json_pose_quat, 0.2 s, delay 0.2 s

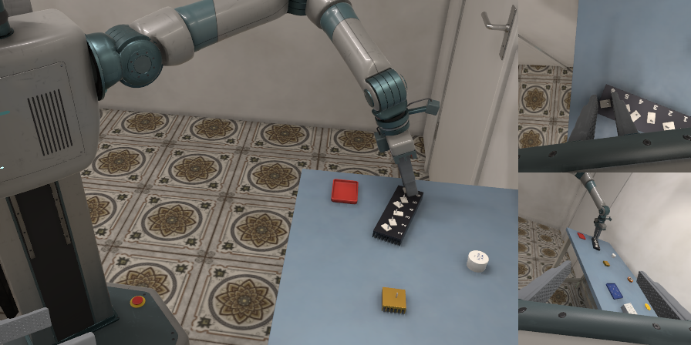R 614 -102 264, -9 97 -23, 88 18 43, 128. L 464 709 35, 19 28 -94, 83 -56 0, 27. Camera 1089 -144 792, -67 46 -58, 57 82 0
{"right": {"position": [0.614, -0.102, 0.264], "rotation": [0.352, -0.382, -0.683, -0.513], "gripper": 0.128}, "left": {"position": [0.464, 0.709, 0.035], "rotation": [0.079, -0.869, -0.464, -0.152], "gripper": 0.027}}

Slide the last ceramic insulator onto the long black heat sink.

{"left": {"position": [0.464, 0.709, 0.054]}}
